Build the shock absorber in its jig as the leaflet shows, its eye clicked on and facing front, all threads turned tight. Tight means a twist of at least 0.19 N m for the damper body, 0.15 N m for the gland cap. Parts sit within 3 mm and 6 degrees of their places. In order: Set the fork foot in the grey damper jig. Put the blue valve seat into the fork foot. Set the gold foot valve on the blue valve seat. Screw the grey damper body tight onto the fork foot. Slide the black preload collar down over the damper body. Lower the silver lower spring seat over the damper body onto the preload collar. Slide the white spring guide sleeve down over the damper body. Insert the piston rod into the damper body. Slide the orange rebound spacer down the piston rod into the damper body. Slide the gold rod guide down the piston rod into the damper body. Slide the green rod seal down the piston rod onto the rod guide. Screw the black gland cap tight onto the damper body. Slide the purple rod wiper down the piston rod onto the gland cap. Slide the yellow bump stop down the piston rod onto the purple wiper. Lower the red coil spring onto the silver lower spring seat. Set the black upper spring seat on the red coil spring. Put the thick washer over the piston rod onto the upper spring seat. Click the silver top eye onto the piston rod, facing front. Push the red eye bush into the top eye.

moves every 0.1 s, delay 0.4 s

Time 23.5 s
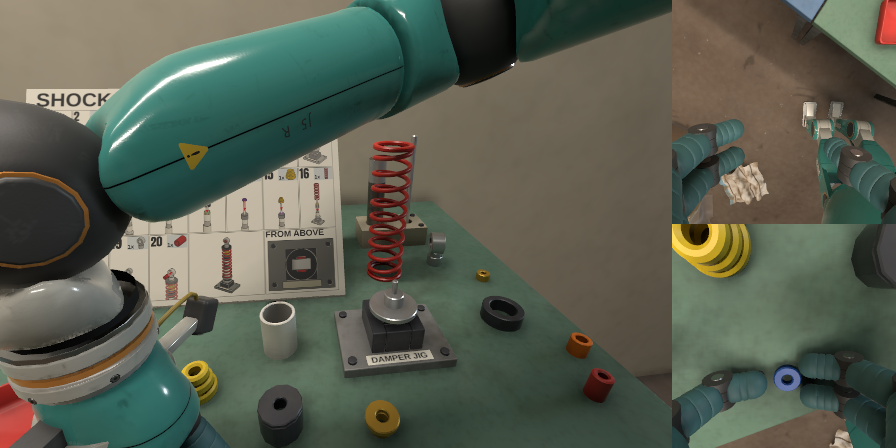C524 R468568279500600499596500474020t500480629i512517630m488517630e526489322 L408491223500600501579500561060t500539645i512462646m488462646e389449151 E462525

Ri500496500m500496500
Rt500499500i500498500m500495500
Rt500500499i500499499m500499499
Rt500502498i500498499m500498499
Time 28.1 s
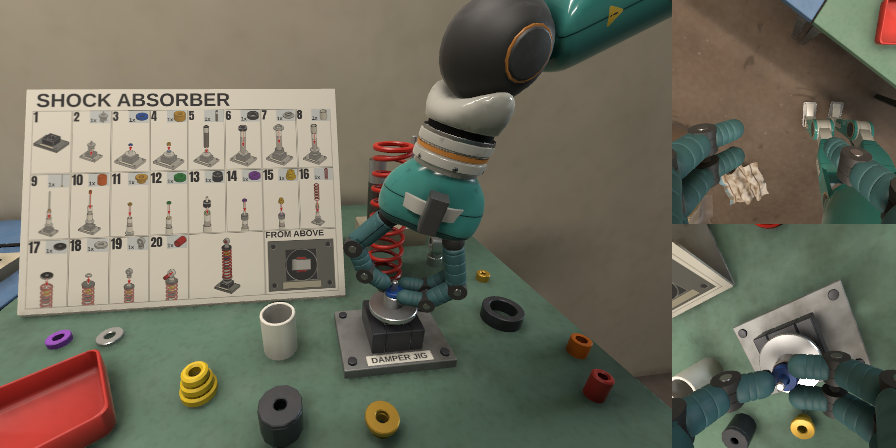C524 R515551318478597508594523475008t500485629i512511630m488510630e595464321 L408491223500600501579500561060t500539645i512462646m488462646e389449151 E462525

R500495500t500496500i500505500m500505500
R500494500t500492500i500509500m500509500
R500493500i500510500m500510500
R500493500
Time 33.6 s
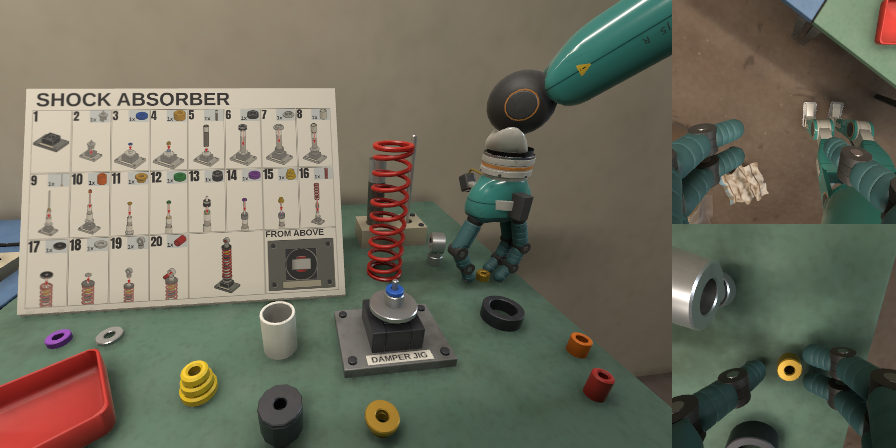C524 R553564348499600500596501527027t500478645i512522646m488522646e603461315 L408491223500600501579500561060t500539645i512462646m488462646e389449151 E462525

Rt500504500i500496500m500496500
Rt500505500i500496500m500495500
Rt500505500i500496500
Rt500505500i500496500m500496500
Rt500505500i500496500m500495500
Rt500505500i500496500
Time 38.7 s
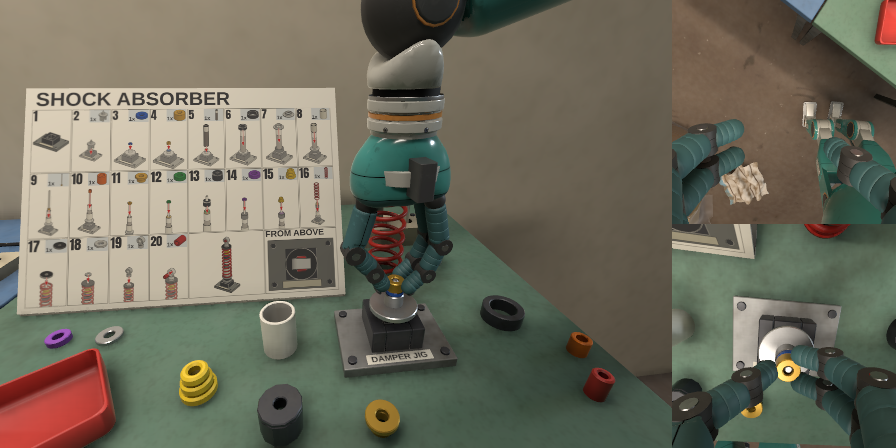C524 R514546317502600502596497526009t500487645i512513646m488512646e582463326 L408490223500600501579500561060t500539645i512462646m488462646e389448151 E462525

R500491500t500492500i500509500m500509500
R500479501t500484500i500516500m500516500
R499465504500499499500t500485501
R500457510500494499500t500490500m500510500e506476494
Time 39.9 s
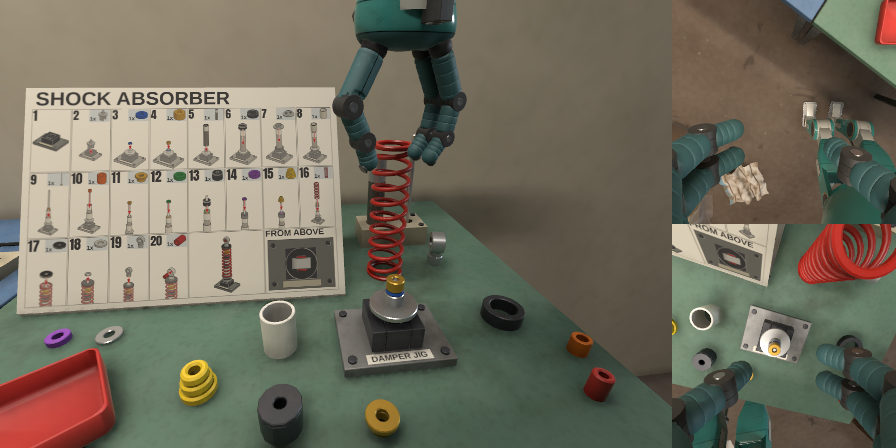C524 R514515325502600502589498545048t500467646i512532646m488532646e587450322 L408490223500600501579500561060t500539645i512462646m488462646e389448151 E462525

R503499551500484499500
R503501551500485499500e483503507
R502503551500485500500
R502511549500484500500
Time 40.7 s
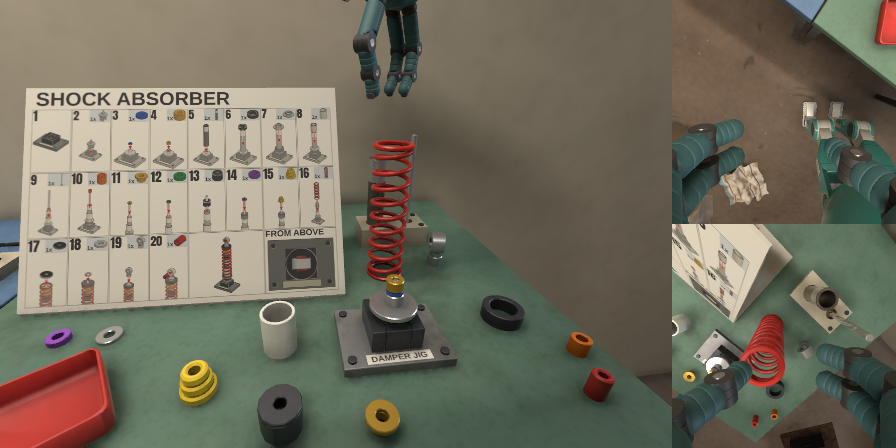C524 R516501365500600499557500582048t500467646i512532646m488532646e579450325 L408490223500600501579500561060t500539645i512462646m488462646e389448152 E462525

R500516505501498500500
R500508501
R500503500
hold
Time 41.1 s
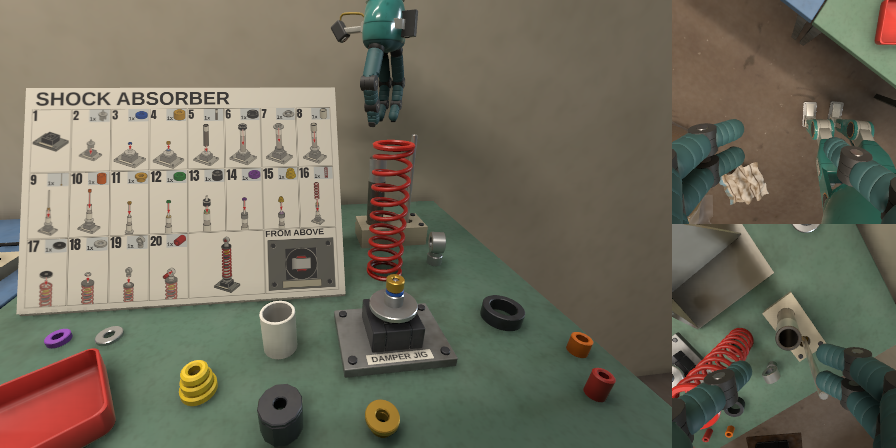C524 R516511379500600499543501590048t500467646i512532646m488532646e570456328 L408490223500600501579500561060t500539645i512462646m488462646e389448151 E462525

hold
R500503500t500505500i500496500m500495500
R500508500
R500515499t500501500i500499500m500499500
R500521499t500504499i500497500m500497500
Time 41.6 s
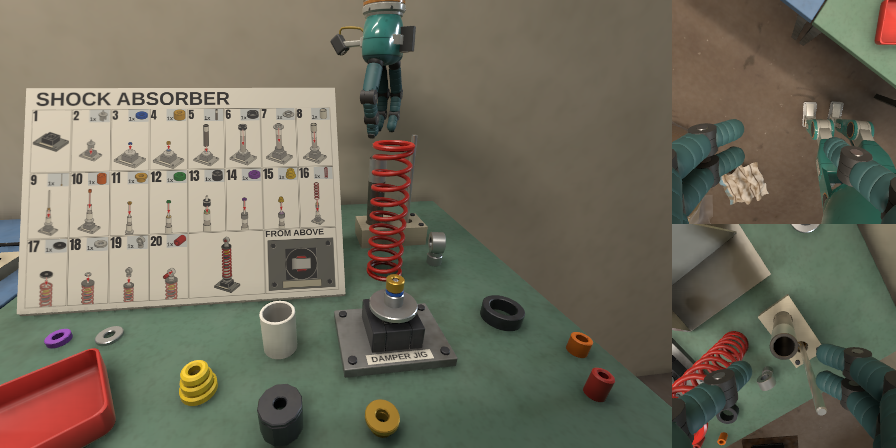C524 R516515380500600500542500591048t500467646i512532646m488532646e570458329 L408490223500600501579500561060t500539645i512462646m488462646e389448151 E462525

R499523499t500501500i500498500m500499500
R499522499t500505499i500497500m500496500
R499517499t500499500i500499500m500500501
R499511499m500501500
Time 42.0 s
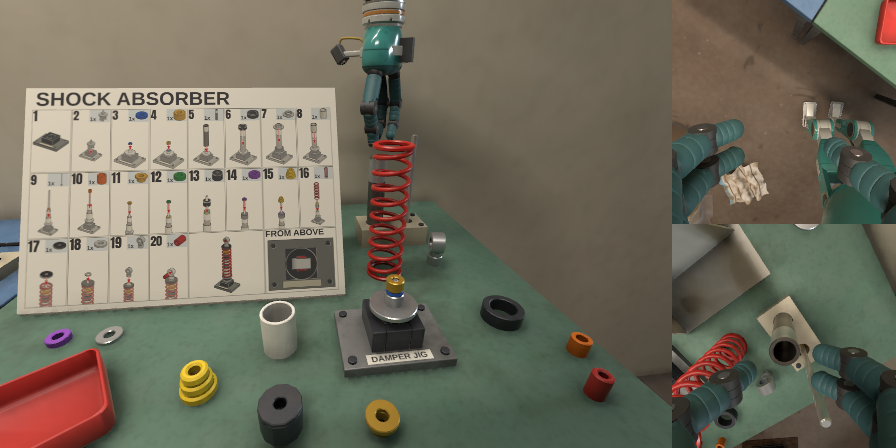C524 R516520380500600500542500591042t500470646i512529646m488529646e570459329 L408490223500600501579500561060t500539645i512462646m488462646e389448151 E462525

Rm500501500
R500501500
hold
hold
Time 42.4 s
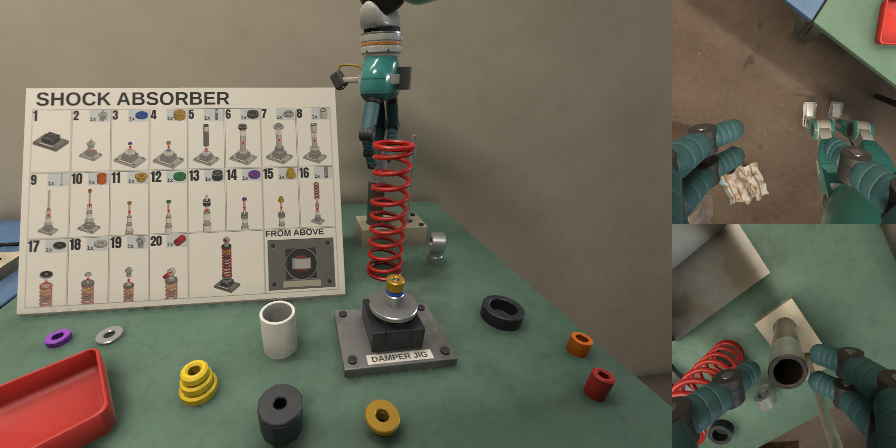C524 R516528380500600500542500591037t500473645i512527646m488527647e570463329 L408490223500600501579500561060t500539645i512462646m488462646e389448151 E462525

Rt500503500i500497500m500496500
Rt500504500i500496500m500495500
Rt500504500m500495500
Rt500504500i500496500m500495500
Rt500504501i500496501m500498500
Rt500504501i500496501m500501500
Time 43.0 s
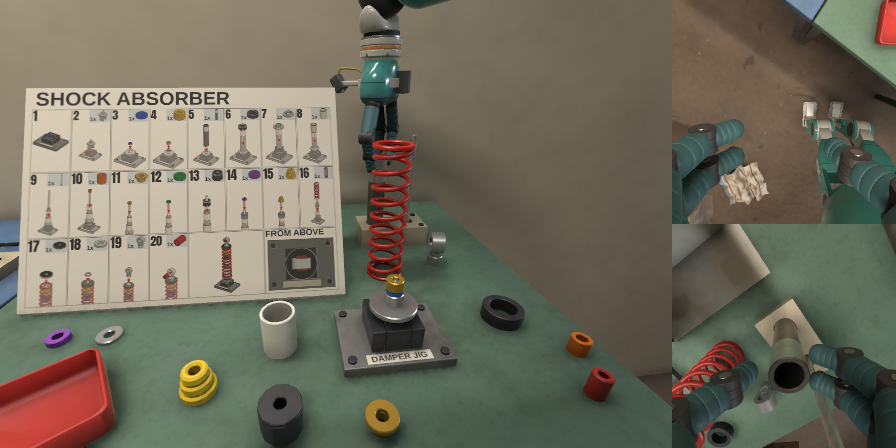C524 R516529380500600500542500591036t500473645i512526646m488526647e570464329 L408490223500600501579500561060t500539645i512462646m488462646e389448151 E462525

Rt500504500i500496500m500501500
Rt500506500i500494500
Rt500501500i500499500m500499500
Rt500509497i500492498m500493498
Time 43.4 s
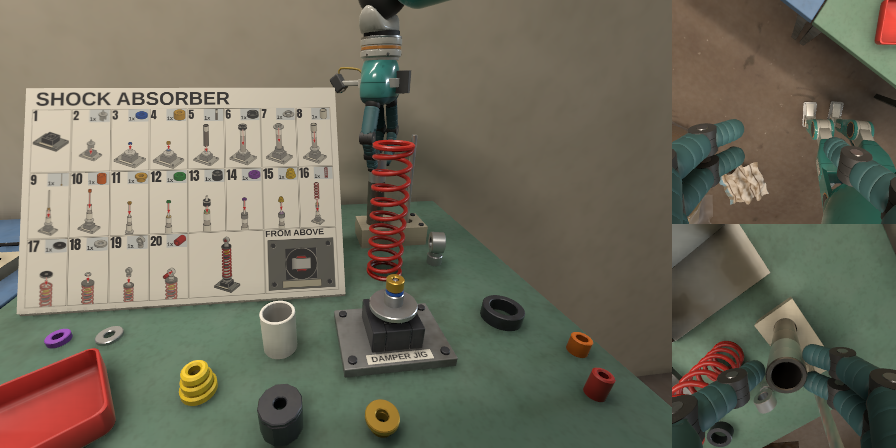C524 R516529380500600500542500591027t500478646i512521647m488522647e570464329 L408490223500600501579500561060t500539645i512462646m488462646e389448151 E462525

Rt500517492i500486494m500486495
Rt500523488i500480491m500481493
Rt500518492i500485494m500486495
Rt500517493
hold
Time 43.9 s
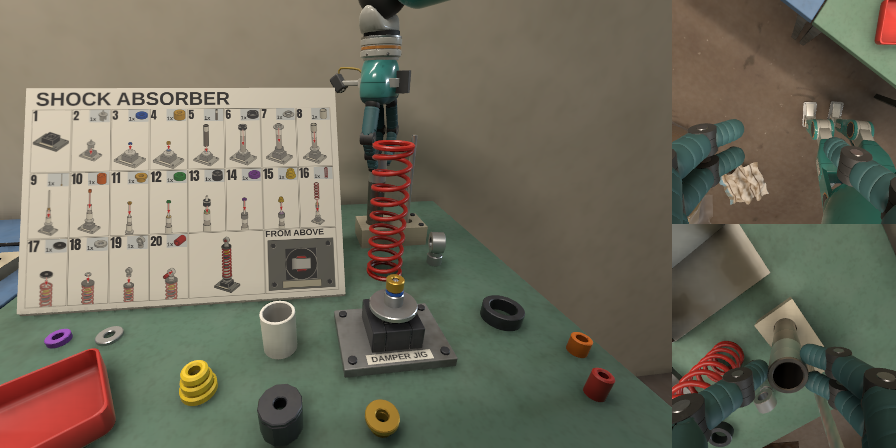C524 R516529380500600500542500591023t500481646i512520647m488522647e570464329 L408490223500600501579500561060t500539645i512462646m488462646e389448151 E462525

hold
hold
hold
R501499500
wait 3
R500493500
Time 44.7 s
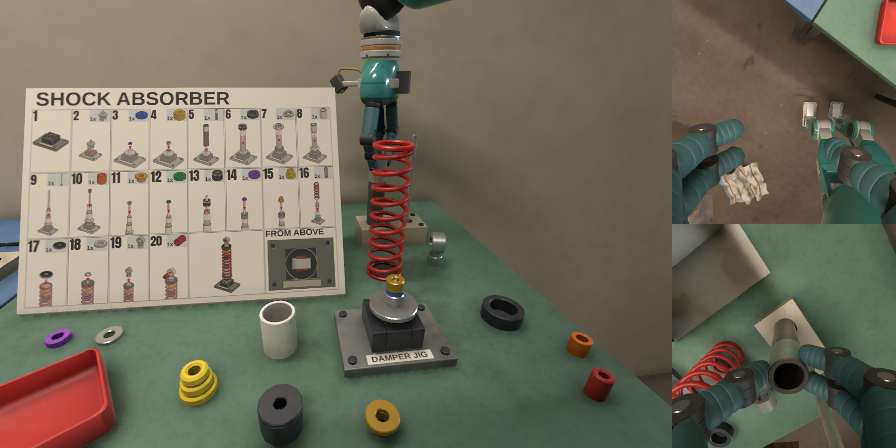C524 R516529380500600500542500591020t500482645i512518646m488521646e570464329 L408490223500600501579500561060t500539645i512462646m488462646e389448151 E462525

R500485500
R499472500t500518492i500484494m500485495
R500461498500499500500
R500456496500495500500t500521490i500482493m500483494
R500456493500490500500t500523489i500480492m500481493
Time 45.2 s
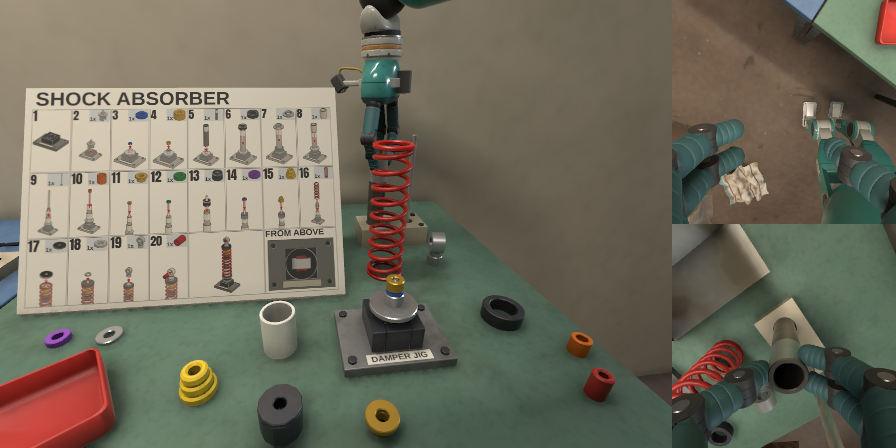C524 R516528380501600500542500591021t500482645i512518646m488521646e570463329 L408490223500600500579500561060t500539645i512462646m488462646e389448151 E462525

R500458490500485500500t500524488
R500459489500483500500e504481495
R500459488500483500500m500481493
R500459487500483500500
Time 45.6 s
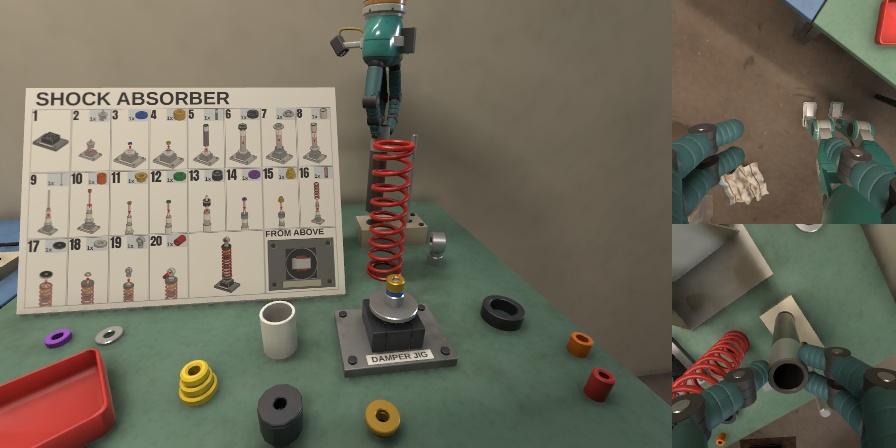C524 R516516379500600500540500592020t500482645i512518646m488521646e571457328 L408490223500600501579500561060t500539645i512462646m488462646e389448151 E462525

R500460487499482499500
R500459488499482499500
R500460486500483500500
R500464483500483500500
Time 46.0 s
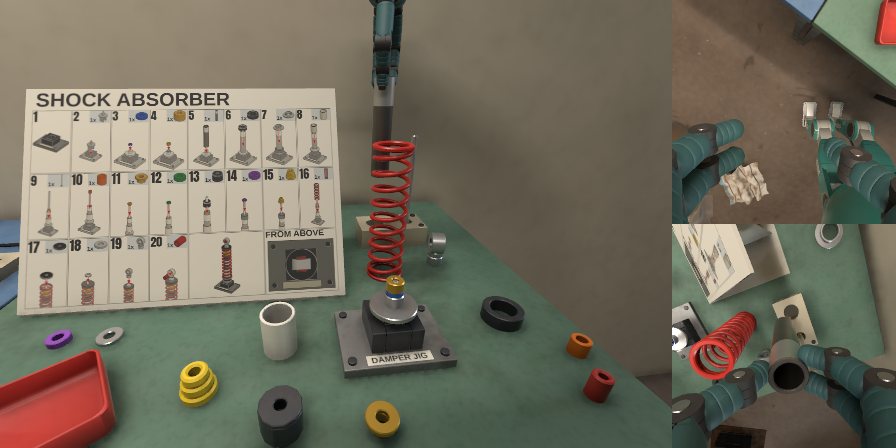C524 R516496374500600501516499599020t500483645i512518646m488521646e573450326 L408491223500600501579500561060t500539645i512462646m488462646e389449151 E462525

R500475474500483500500
R500487464499482500500
R501494460499482500500
R501498459499483500500
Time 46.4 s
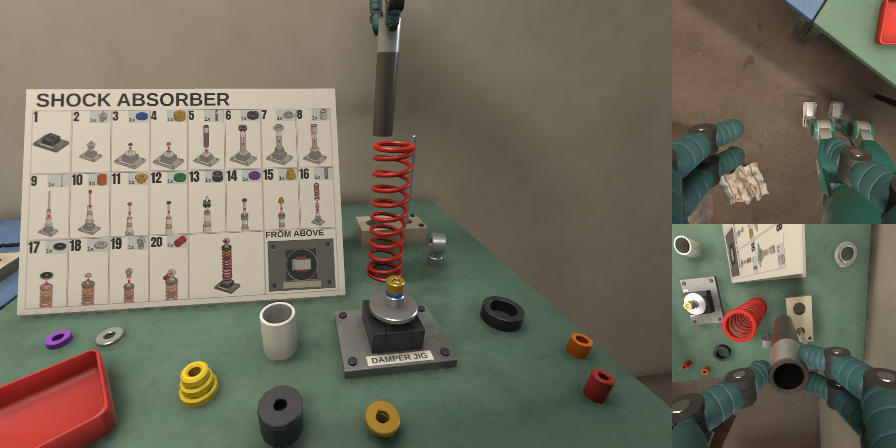C524 R517479369500600501488499599020t500483645i512518646m488521646e573444325 L408491223500600500579500561060t500539645i512462646m488462646e389449151 E462525

R501501458499483500500
R500504459499482500500e516496493
R500514466499482500500
R500526474499483500500
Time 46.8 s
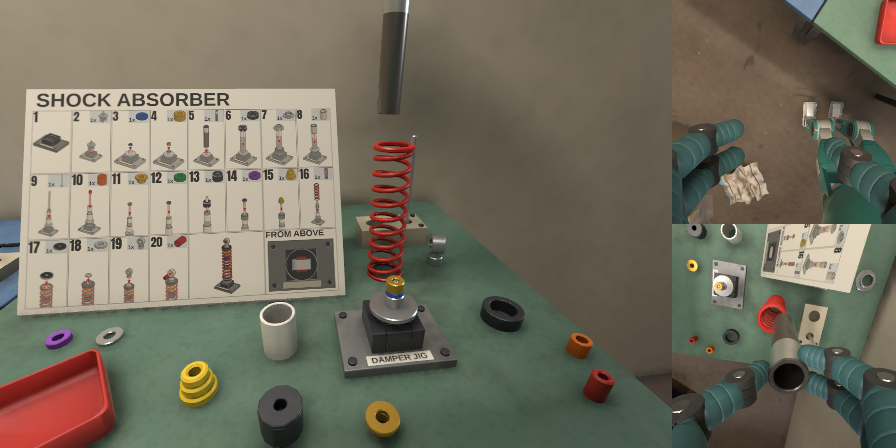C524 R517472355500600501462499593020t500483645i512518646m488521646e578442323 L408491223500600500579500561060t500539645i512462646m488462646e389449151 E462525

R501533479499483500500
R501536482500482500500
R500537483500482500500
R500537483499482500500
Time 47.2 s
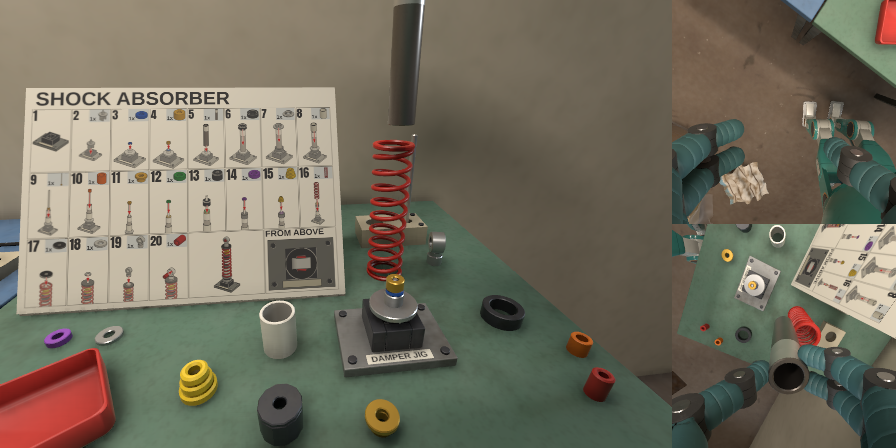C524 R517473339500600501441499581020t500483645i512518646m488521646e586441320 L408491223500600500579500561060t500539645i512462646m488462646e389449152 E462525

R500536484499483500500
R501532486500485501500
R501524491500491501500
R500516496
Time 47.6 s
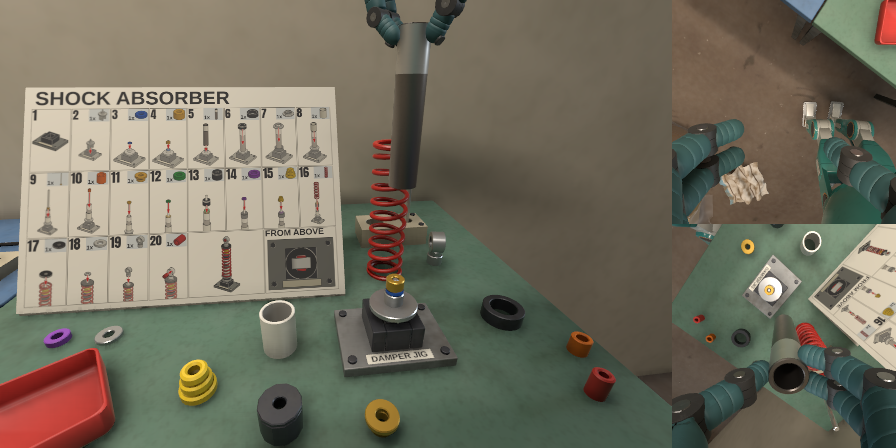C524 R518490329500600501420500560020t500483645i512518646m488521646e590445319 L408490223500600501579500561060t500539645i512462646m488462646e389448151 E462525

R500507499
hold
R500498500500500500500
hold
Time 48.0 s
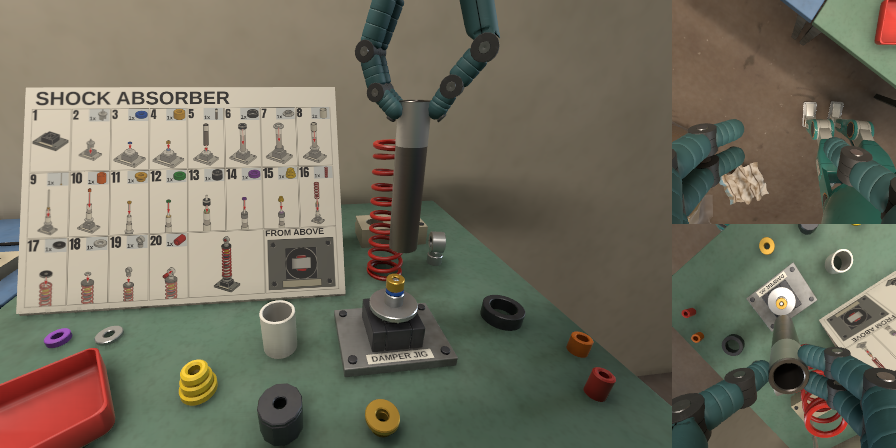C524 R518504324500600501410499543020t500483645i512518646m488521646e593448319 L408490223500600501579500561060t500539645i512462646m488462646e389448151 E462525

hold
R499499497
R498500493
R497500487501500501500
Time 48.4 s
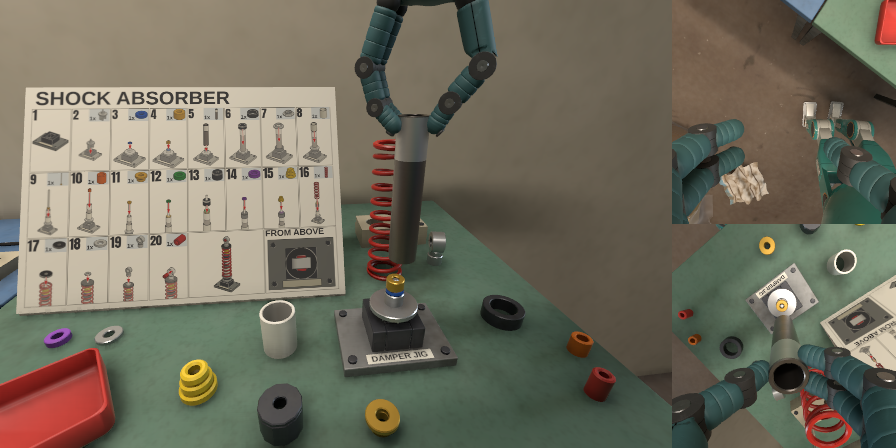C524 R518507323499600500409499542020t500483645i512518646m488521646e593449320 L408490223500600501579500561060t500539645i512462646m488462646e389448151 E462525

R496500484502500502500t500523489i500479491m500480493
R497501487
R498503492
R499504496
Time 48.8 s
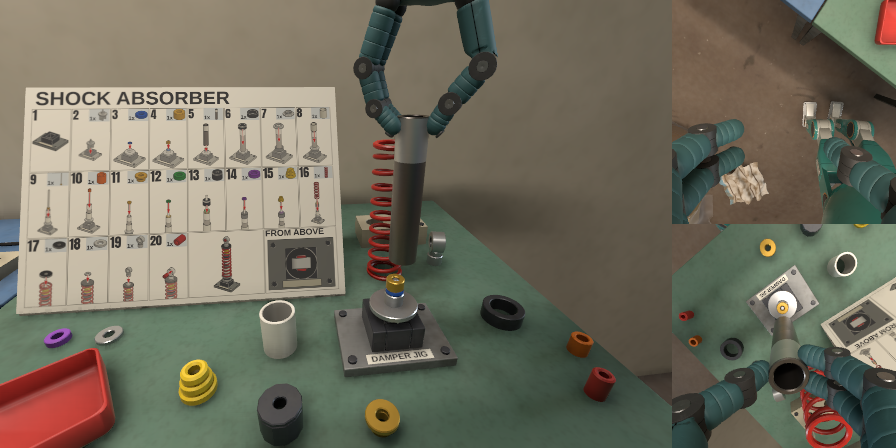C524 R518507322500600500409499542020t500483645i512518646m488521646e592449320 L408490223500600500579500561060t500539645i512462646m488462646e389448151 E462525

R500505499
R500505500e501497499
R500504499e500499500
hold
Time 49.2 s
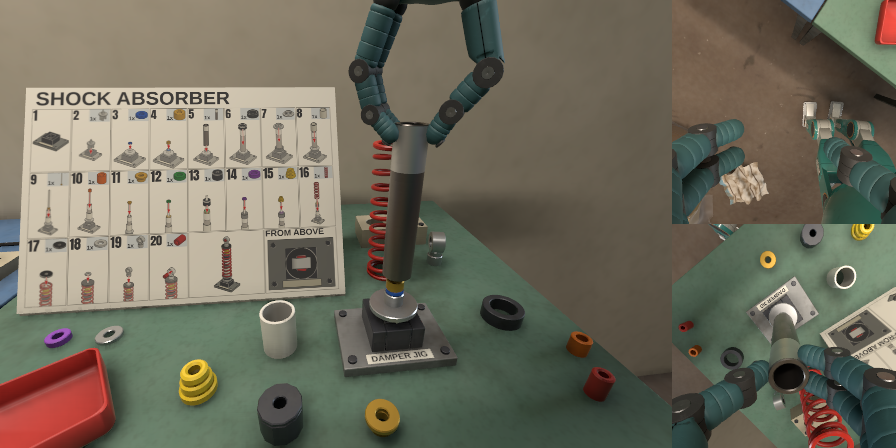C524 R516508317498600502409497542020t500482645i512518646m488521646e592449320 L408490223500600501579500561060t500539645i512462646m488462646e389448152 E462525

R500501500
hold
hold
hold
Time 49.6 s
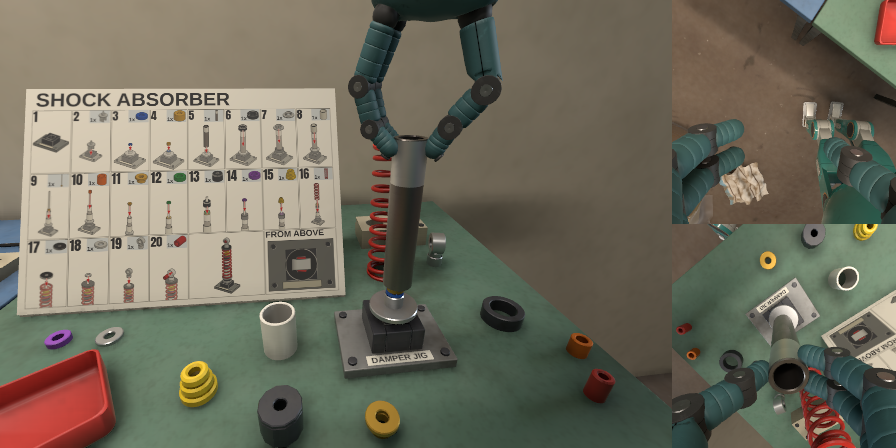C524 R516511316498600502409497542020t500482645i512518646m488521646e592449320 L408490223500600501579500561060t500539645i512462646m488462646e389448151 E462525

hold
hold
R500500500
R500502500
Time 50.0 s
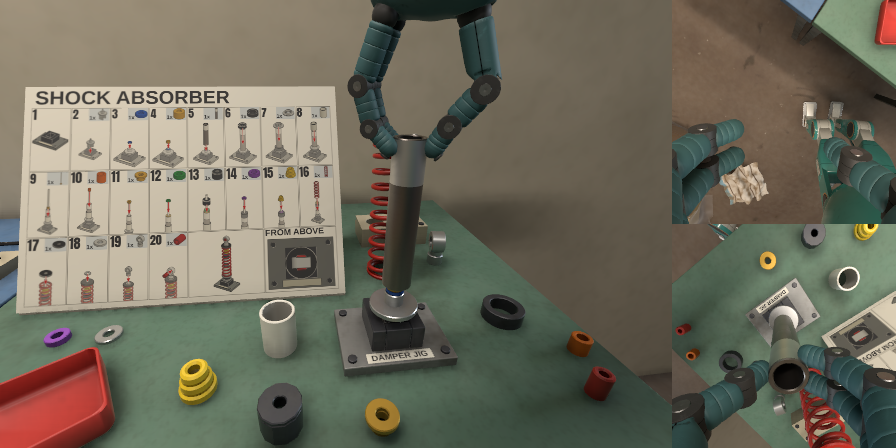C524 R516511316498600502409497542020t500482645i512518646m488521646e592449320 L408490223500600501579500561060t500539645i512462646m488462646e389448151 E462525

R500503500
R500504499
R500504499
R501504500
R501503500
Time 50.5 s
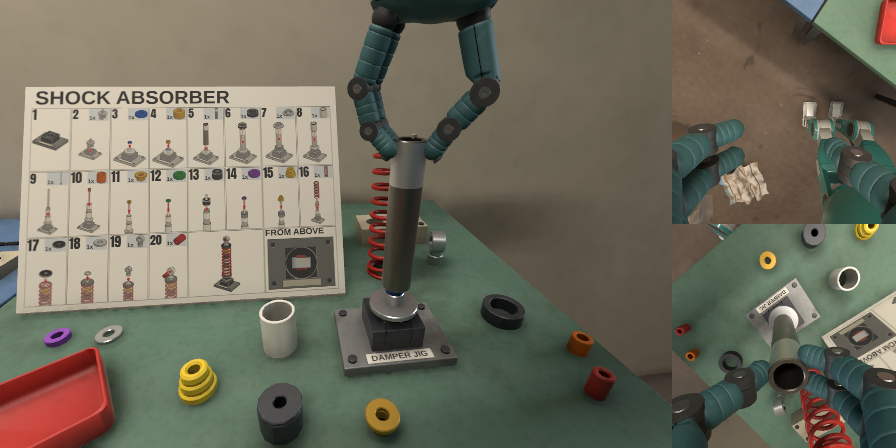C524 R516511317498600502409497542020t500482645i512518646m488521646e591450320 L408490223500600501579500561060t500539645i512462646m488462646e389448151 E462525

R500503500501500501500
R500504500
R500504499
R500504499
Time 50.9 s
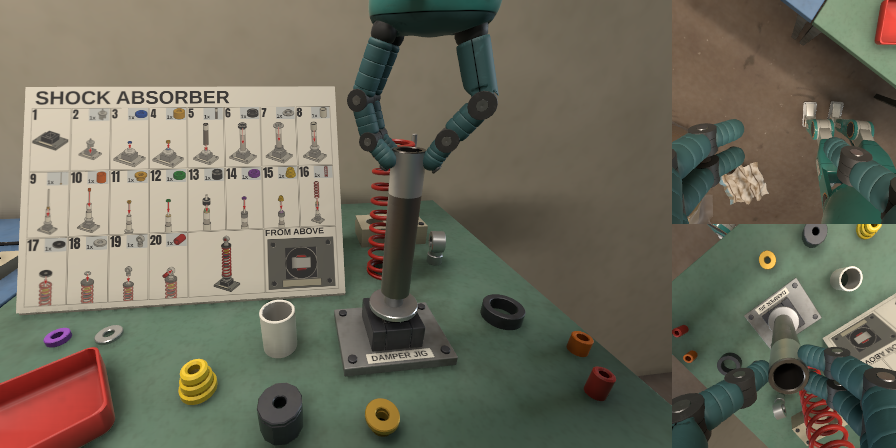C524 R516513316498600502409497542020t500482645i512518646m488521646e591450321 L408490223500600501579500561060t500539645i512462646m488462646e389448152 E462525

R500503500
R500499500
hold
R500499500
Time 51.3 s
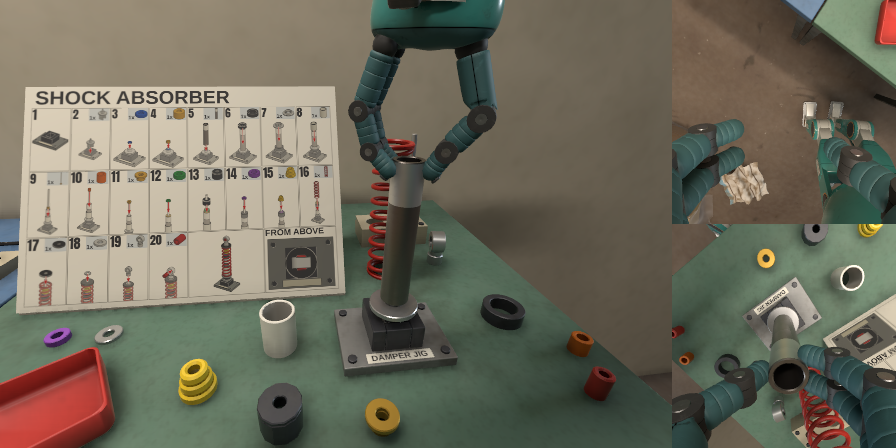C524 R516516316497600503409496542020t500482645i512518646m488521646e592451320 L408490223500600501579500561060t500539645i512462646m488462646e389448152 E462525

hold
hold
hold
R500499500499513500500
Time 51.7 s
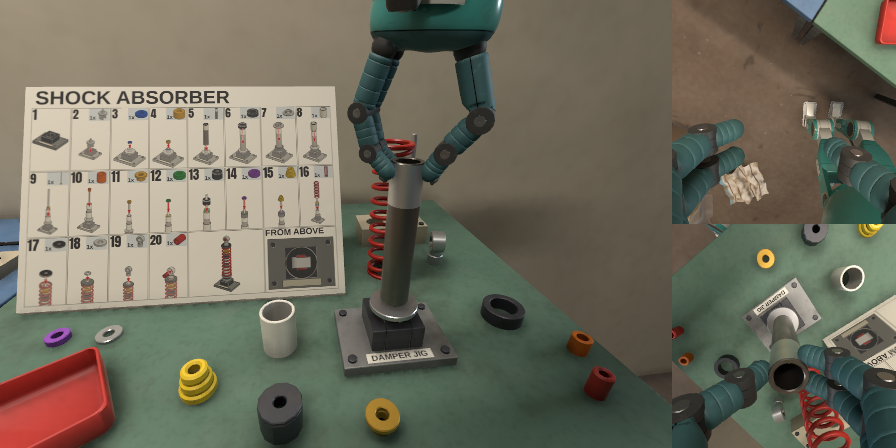C524 R516516316497600503409496542020t500483645i512518646m488521646e592451321 L408490223500600500579500561060t500539645i512462646m488462646e389448151 E462525

R500499499499527501500
R500499499499539502500
R499499499499548502500
R499499500499552501500t500522490m500480492
R499499500499552502500e497498500
R499499500499552502500
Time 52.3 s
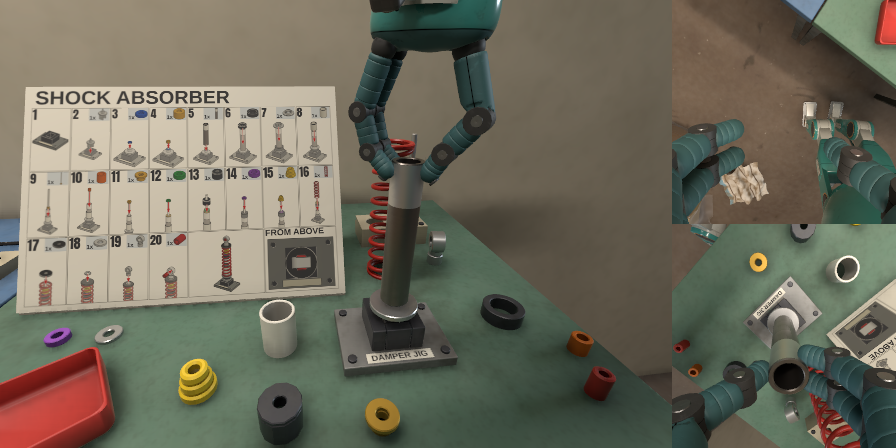C524 R516516316497600503419496559020t500483645i512518646m488521646e592451321 L408490223500600501579500561060t500539645i512462646m488462646e389448151 E462525

R499499500498553502500
R499499500498553502500e498498500
R499499500499552502500
R499499500499552502500
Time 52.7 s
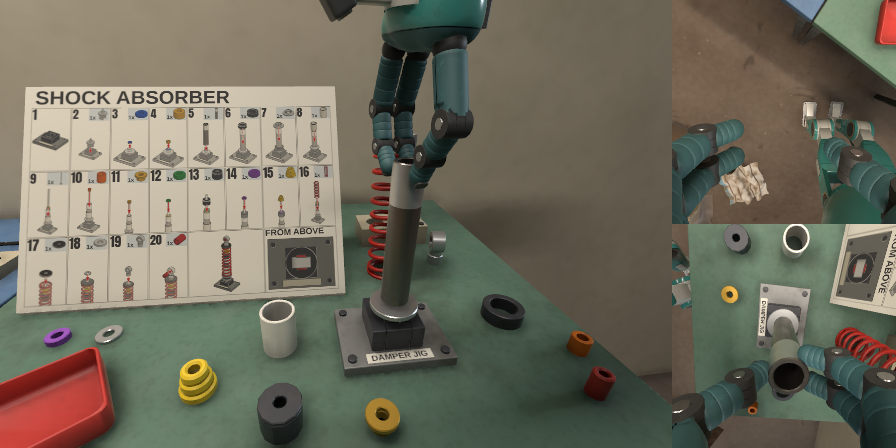C524 R516516316497600503481497598020t500482645i512518646m488521646e591451321 L408490223500600500579500561060t500539645i512462646m488462646e389448151 E462525

R500499501499552502500
R500499501499552502500e499497499
R500499501499553502500
R499499501499553502500
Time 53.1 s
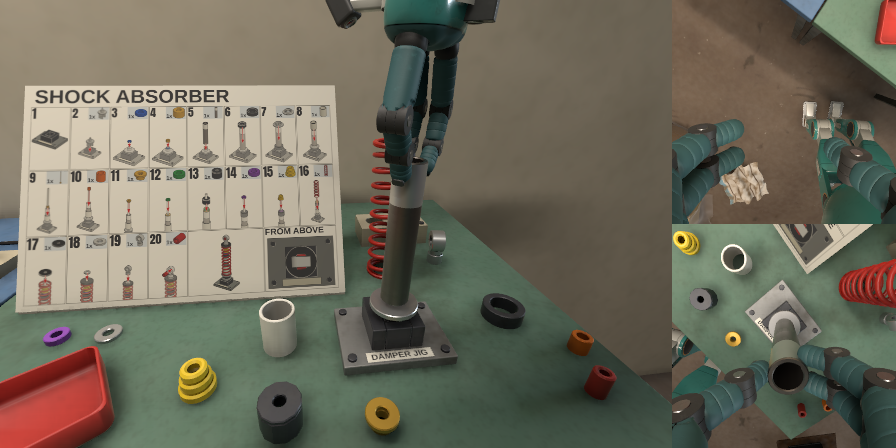C524 R515515316497600503556499583020t500482645i512518646m488520646e591450321 L408490223500600500579500561060t500539645i512462646m488462646e389448152 E462525

R500500501498552502500
R500499501498552502500e500497499
R501499501499553502500i500481492m500482493
R501499500499553502500
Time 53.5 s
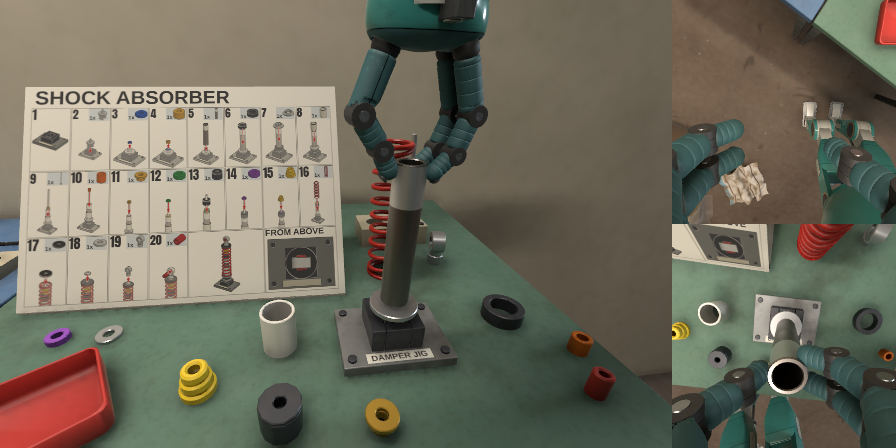C524 R515516317497600503598502519020t500482645i512518646m488520646e591450321 L408490223500600501579500561060t500539645i512462646m488462646e389448151 E462525

R501499500499552502500
R501499500499552502500e500498499
R501499500499553502500
R501499500498553502500
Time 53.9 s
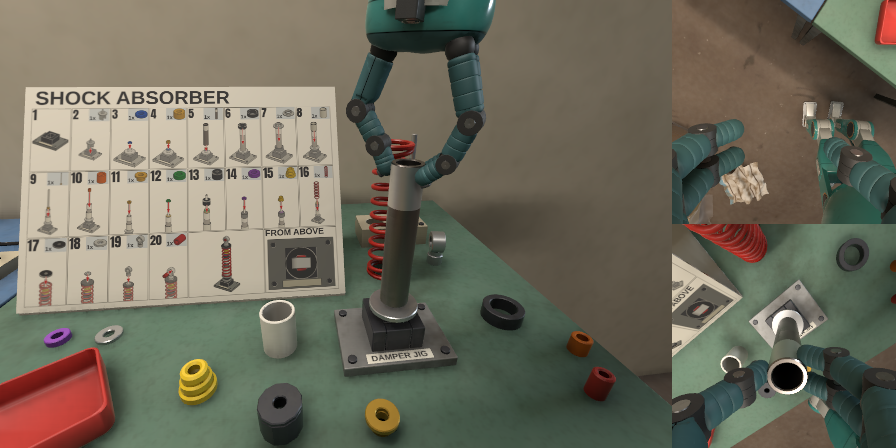C524 R515516317497600503582504443020t500482645i512518646m488520646e591450321 L408490223500600500579500561060t500539645i512462646m488462646e389448151 E462525

R501499500498552502500e500498499
R501499500499552501500
R501499499499552501500
R501499499499553502500e501496498
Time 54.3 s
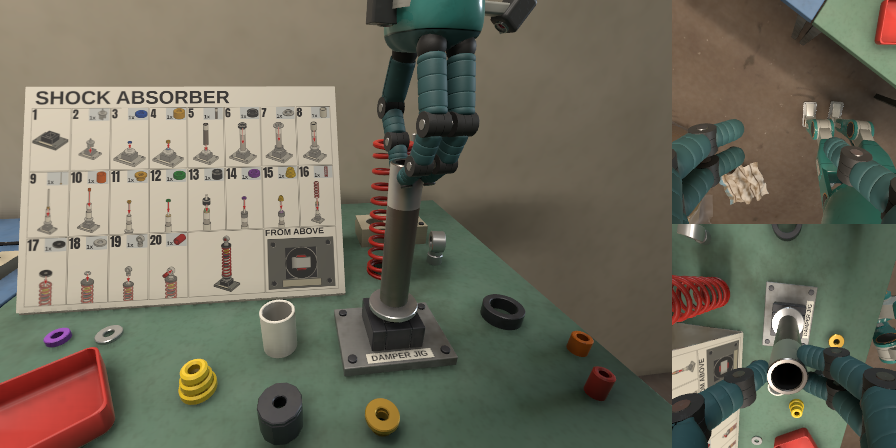C524 R516516317497600503518503402020t500482645i512518646m488520646e591449320 L408490223500600500579500561060t500539645i512462646m488462646e389448152 E462525

R501499499499549502500
R501499499499530501500
R500500500499511500500
R500499500500502500500
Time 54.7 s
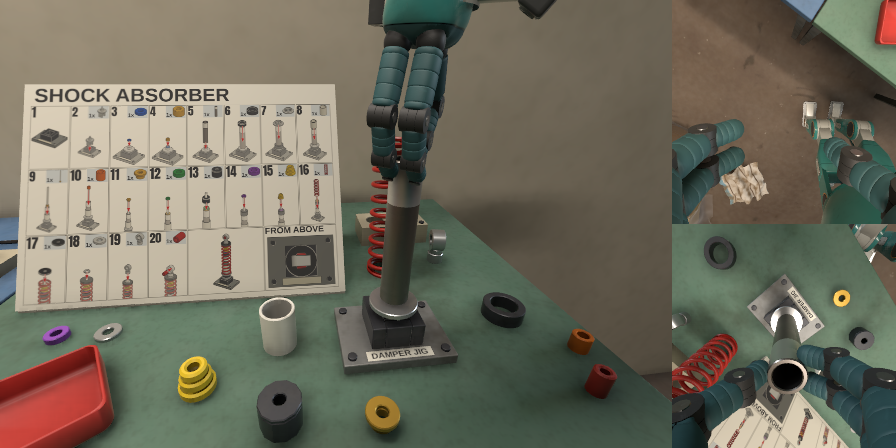C524 R516515317498600503443501418020t500482645i512518646m488520646e591448320 L408489223500600501579500561060t500539645i512462646m488462646e389448152 E462525

hold
R500500500t500518492i500486494m500486495
R500500500500503500500t500506498i500495499m500495499
R500500499500506500500t500499500i500501500m500501500
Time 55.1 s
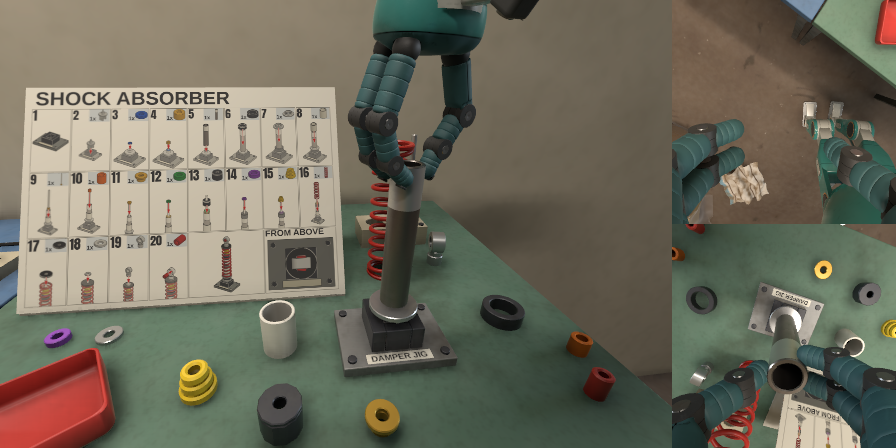C524 R516516317497600503412499452020t500482645i512518646m488520646e591448320 L408490223500600500579500561060t500539645i512462646m488462646e389448152 E462525

R500500499500507500500t500498500i500502500m500502500
Rt500497500i500503500m500503500
R501500500500490500500t500496500i500504500m500504500
R501500501500474500500t500493500i500508500m500507500
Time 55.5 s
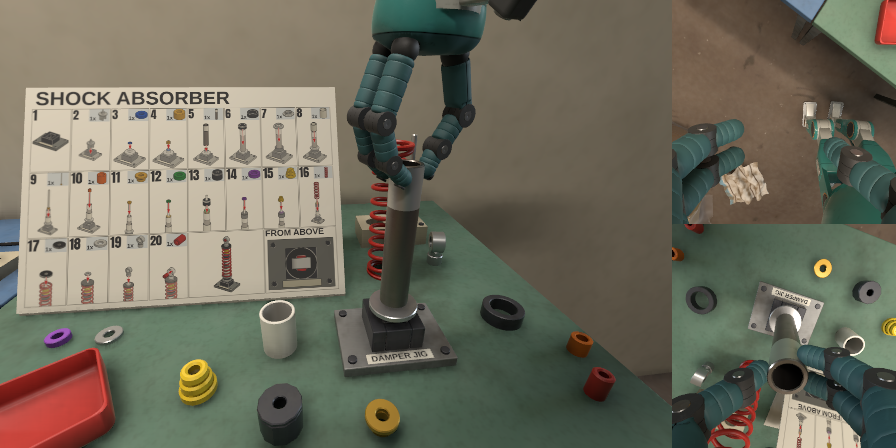C524 R516516317497600503411499454021t500481645i512518646m488520646e591448320 L408490223500600501579500561060t500539645i512462646m488462646e389448151 E462525

R500500501501460499500t500494500i500506500
R499500501502451498500m500503500
R499500500502447498500m500499500e497500501
R499500500501446498500
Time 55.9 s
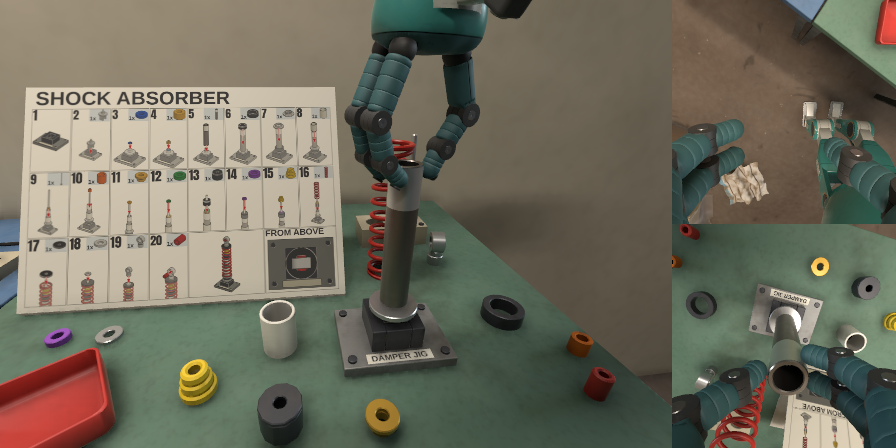C524 R516516317498600503409499458027t500478645i512521646m488524646e591448320 L408490223500600501579500561060t500539645i512462646m488462646e389448152 E462525

R499500500501445498500
R499499501502445499500
R500500500501446498500e499499500
R499500500501446498500
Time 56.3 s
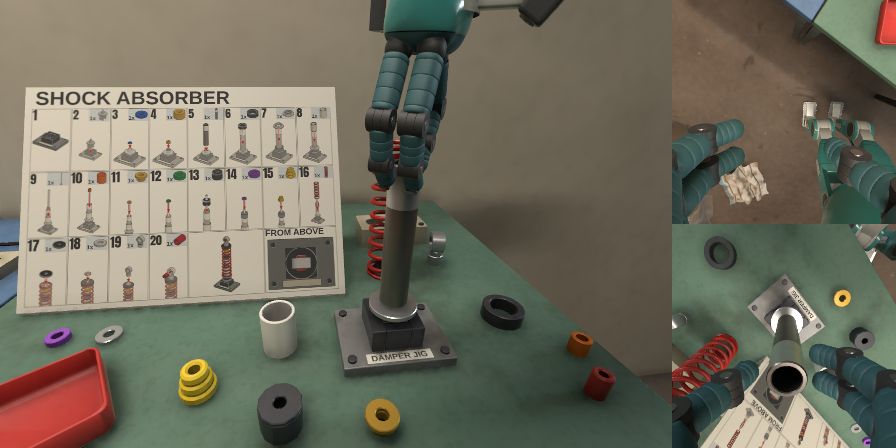C524 R516516317497600503461502408039t500472646i512527646m488529646e591449320 L408490223500600501579500561060t500539645i512462646m488462646e389448152 E462525

R499500500502446498500
R500501499502446498500
R499499499501446499500
R499500499501446498500e500498500
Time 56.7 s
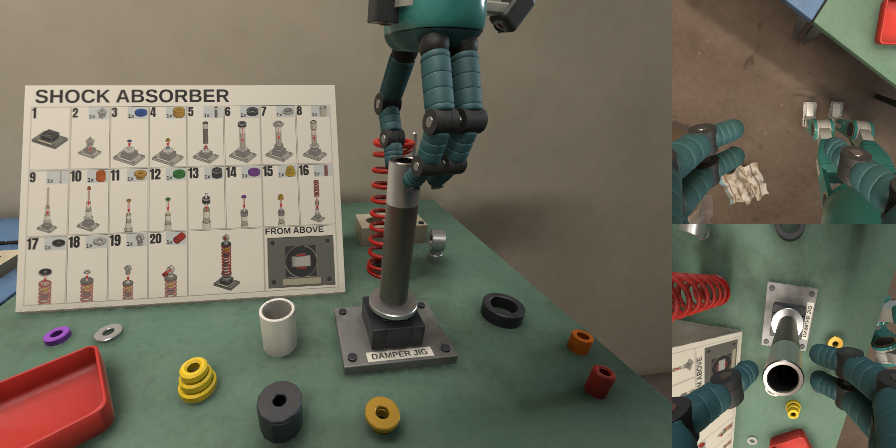C524 R516516317497600503540503409038t500472646i512527646m488528646e591449320 L408490223500600500579500561060t500539645i512462646m488462646e389448152 E462525

R499500499502446498500
R499500499502446499500
R501501499501446498500
R501499500501446498500
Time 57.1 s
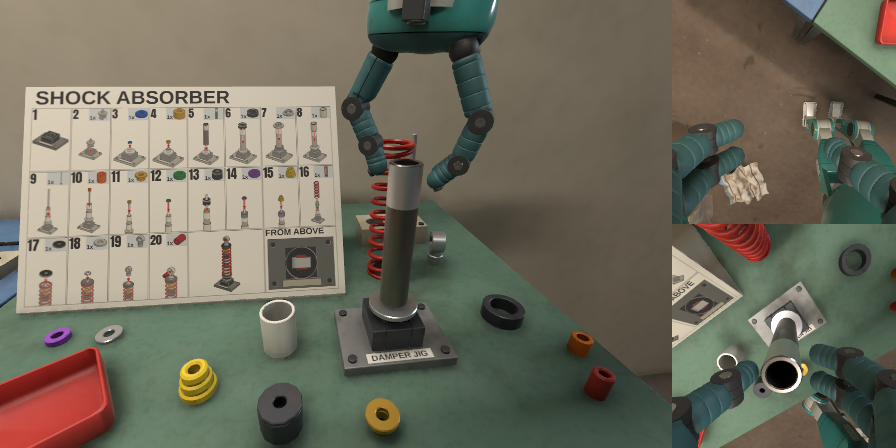C524 R515516317497600503594504466038t500472646i512527646m488527646e591450321 L408490223500600500579500561060t500539645i512462646m488462646e389448152 E462525

R501500499501446498500
R500500499501446498500
R500500500502446498500e500498500
R501500500502446499500
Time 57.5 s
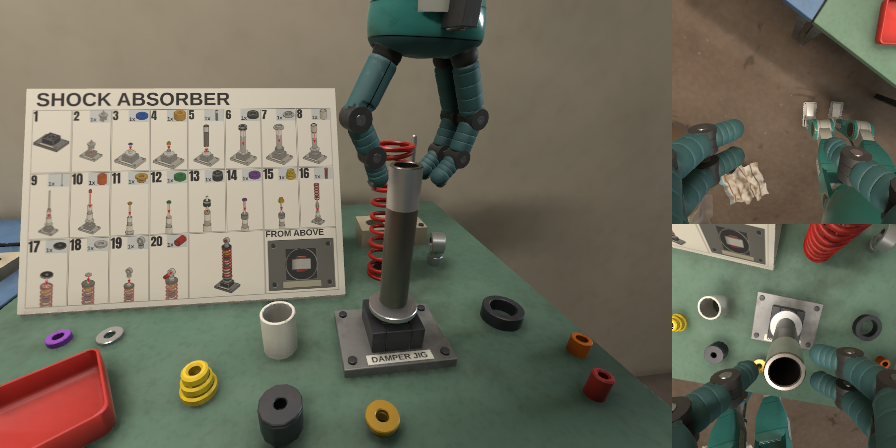C524 R515517317497600503589501545038t500472646i512527646m488527646e591451321 L408491223500600500579500561060t500539645i512462646m488462646e389449152 E462525

R501500500501445499500
R501500500501446498500
R501500500501446498500
R501500500502446498500
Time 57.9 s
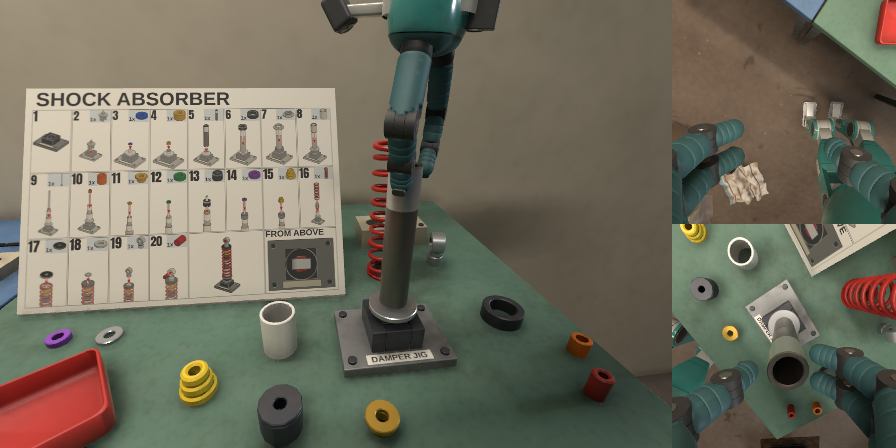C524 R515516316498600503528498596038t500472646i512527646m488527646e591451321 L408490223500600501579500561060t500539645i512462646m488462646e389448151 E462525

R501500500502446498500e502497499
R501500500501447498500
R500500501501455498500
R500501501501465499500
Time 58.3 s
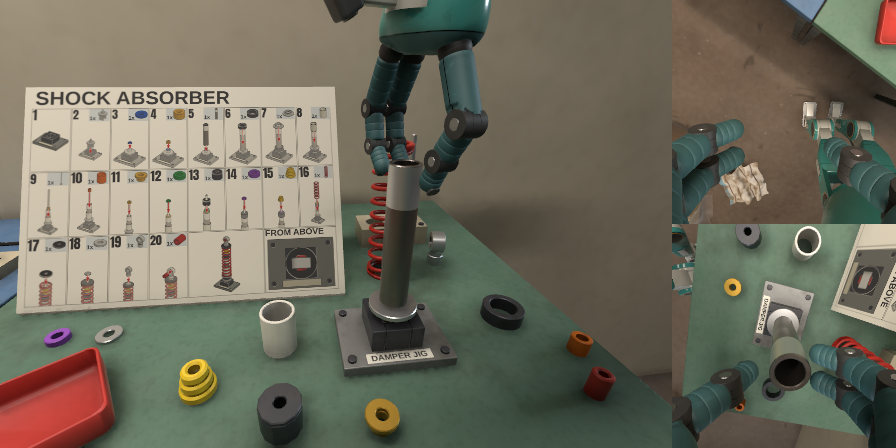C524 R516516316497600502449496586038t500472646i512527646m488527646e592452321 L408490223500600501579500561060t500539645i512462646m488462646e389448151 E462525

R500500501500480500500
hold
hold
hold
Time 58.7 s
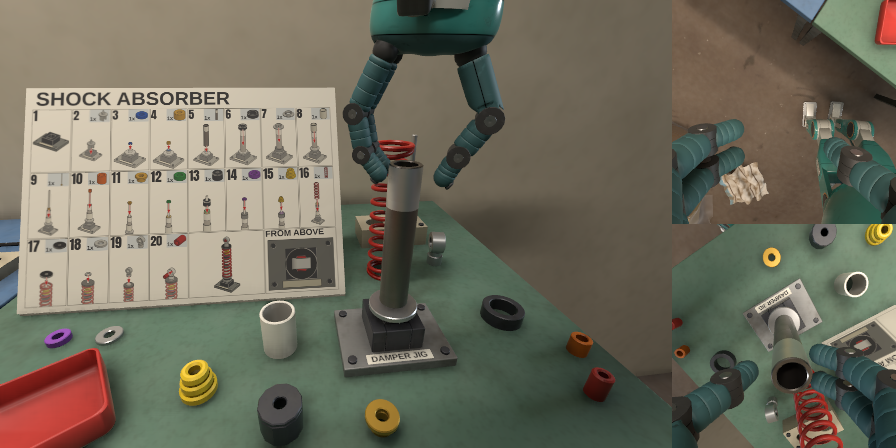C524 R516516317498600503404497528038t500472646i512527646m488527646e592452321 L408490223500600501579500561060t500539645i512462646m488462646e389448152 E462525

R499500500499500498500t500505500i500495500m500496500
R498500500498500496500
Rt500505500m500496500
R499499500t500505500i500495500m500496500
